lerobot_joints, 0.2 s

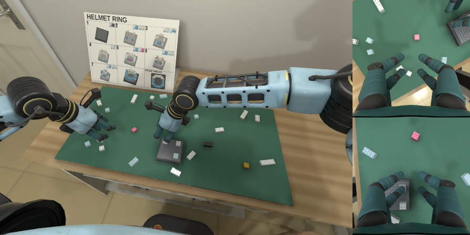R joints 96 8 -111 92 100 -48 80, 415 117 860, 0 38 -93, 100 -1 -1, 27, tips 19 -22 131, 19 22 131, -19 22 131, -19 -22 131. L joints -41 71 38 141 -105 76 -84, 367 296 909, 32 -20 -93, -53 -85 0, 27, tips 19 22 131, 19 -21 131, -19 -21 131, -19 21 131. Torso joints 661. Base. Head 10 53. Camera 126 15 1353, 59 10 -80, 17 -98 0
{"right_j1.pos": 95.8, "right_j2.pos": 7.7, "right_j3.pos": -110.8, "right_j4.pos": 91.6, "right_j5.pos": 99.6, "right_j6.pos": -48.0, "right_j7.pos": 80.3, "right_grip.pos": 24, "right_thumb_x.pos": 18.6, "right_thumb_y.pos": -21.7, "right_thumb_z.pos": 131.2, "right_index_x.pos": 18.6, "right_index_y.pos": 21.5, "right_index_z.pos": 131.2, "right_middle_x.pos": -18.6, "right_middle_y.pos": 22.0, "right_middle_z.pos": 130.9, "right_ring_x.pos": -18.6, "right_ring_y.pos": -21.9, "right_ring_z.pos": 131.1, "left_j1.pos": -41.1, "left_j2.pos": 70.7, "left_j3.pos": 37.6, "left_j4.pos": 140.7, "left_j5.pos": -105.2, "left_j6.pos": 75.9, "left_j7.pos": -84.3, "left_grip.pos": 24, "left_thumb_x.pos": 18.6, "left_thumb_y.pos": 21.8, "left_thumb_z.pos": 130.9, "left_index_x.pos": 18.6, "left_index_y.pos": -21.4, "left_index_z.pos": 131.3, "left_middle_x.pos": -18.6, "left_middle_y.pos": -21.4, "left_middle_z.pos": 131.3, "left_ring_x.pos": -18.6, "left_ring_y.pos": 21.4, "left_ring_z.pos": 131.2, "t1.pos": 661.3, "forward.pos": 0.0, "left.pos": 0.0, "turn_left.pos": 0.0, "pan.pos": 10.0, "tilt.pos": 53.4}

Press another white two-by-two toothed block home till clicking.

{"right_j1.pos": 94.7, "right_j2.pos": 7.0, "right_j3.pos": -111.8, "right_j4.pos": 90.8, "right_j5.pos": 98.2, "right_j6.pos": -46.9, "right_j7.pos": 80.7, "right_grip.pos": 24, "right_thumb_x.pos": 18.6, "right_thumb_y.pos": -21.6, "right_thumb_z.pos": 131.2, "right_index_x.pos": 18.6, "right_index_y.pos": 22.0, "right_index_z.pos": 131.2, "right_middle_x.pos": -18.6, "right_middle_y.pos": 22.0, "right_middle_z.pos": 130.8, "right_ring_x.pos": -18.6, "right_ring_y.pos": -22.0, "right_ring_z.pos": 131.0, "left_j1.pos": -41.1, "left_j2.pos": 70.7, "left_j3.pos": 37.6, "left_j4.pos": 140.6, "left_j5.pos": -105.2, "left_j6.pos": 75.9, "left_j7.pos": -84.3, "left_grip.pos": 24, "left_thumb_x.pos": 18.6, "left_thumb_y.pos": 21.6, "left_thumb_z.pos": 131.3, "left_index_x.pos": 18.6, "left_index_y.pos": -21.8, "left_index_z.pos": 131.3, "left_middle_x.pos": -18.6, "left_middle_y.pos": -21.8, "left_middle_z.pos": 131.3, "left_ring_x.pos": -18.6, "left_ring_y.pos": 21.8, "left_ring_z.pos": 131.3, "t1.pos": 661.3, "forward.pos": -0.1, "left.pos": -0.2, "turn_left.pos": 0.0, "pan.pos": 10.1, "tilt.pos": 53.4}
